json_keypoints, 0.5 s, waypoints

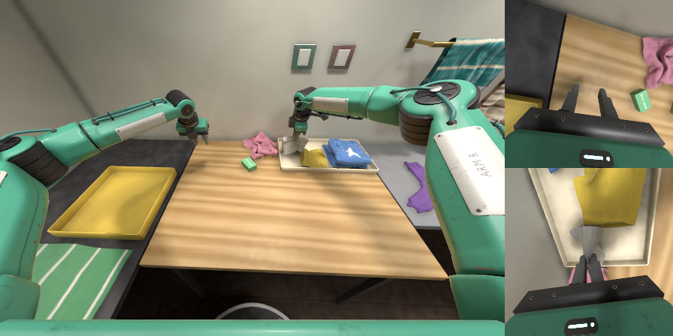R 823 -202 887, 23 -1 -97, -97 4 -23, 8. L 752 225 913, 34 -6 -94, 1 -100 6, 38. Base. Head 0 43. Camera 140 1 1334, 73 0 -69, 0 -100 0
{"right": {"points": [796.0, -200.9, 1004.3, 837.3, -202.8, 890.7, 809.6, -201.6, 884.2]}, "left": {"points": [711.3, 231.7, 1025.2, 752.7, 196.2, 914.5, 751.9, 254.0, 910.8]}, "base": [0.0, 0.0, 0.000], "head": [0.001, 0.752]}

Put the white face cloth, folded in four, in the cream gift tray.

{"right": {"points": [719.0, -198.2, 958.9, 777.0, -200.1, 853.1, 753.9, -199.2, 843.4]}, "left": {"points": [711.3, 231.7, 1025.2, 752.6, 196.1, 914.4, 751.9, 253.9, 910.7]}}
